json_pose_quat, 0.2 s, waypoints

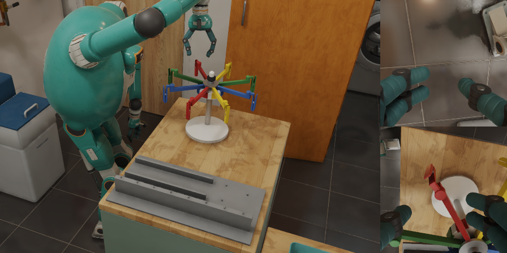R 444 -122 1172, 7 -13 -99, 100 -5 8, 58, tips 0 -43 146, 12 32 147, -12 32 147. L 67 331 372, -7 -6 -100, -36 -93 9, 30, tips 0 24 146, 12 -23 147, -12 -23 147. Base. Camera 483 -1542 1829, -4 81 -58, 100 8 5
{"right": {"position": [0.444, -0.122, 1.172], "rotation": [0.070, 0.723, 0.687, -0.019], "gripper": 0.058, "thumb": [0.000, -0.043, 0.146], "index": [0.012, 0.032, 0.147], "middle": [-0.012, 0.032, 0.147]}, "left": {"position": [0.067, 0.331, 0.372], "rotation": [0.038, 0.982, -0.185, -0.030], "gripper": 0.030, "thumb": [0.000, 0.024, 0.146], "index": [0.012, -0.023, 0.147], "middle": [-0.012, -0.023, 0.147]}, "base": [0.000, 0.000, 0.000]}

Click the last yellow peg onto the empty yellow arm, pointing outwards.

{"right": {"position": [0.444, -0.121, 1.170], "rotation": [0.073, 0.721, 0.689, -0.023], "gripper": 0.038, "thumb": [0.000, -0.032, 0.146], "index": [0.012, 0.019, 0.147], "middle": [-0.012, 0.019, 0.147]}}
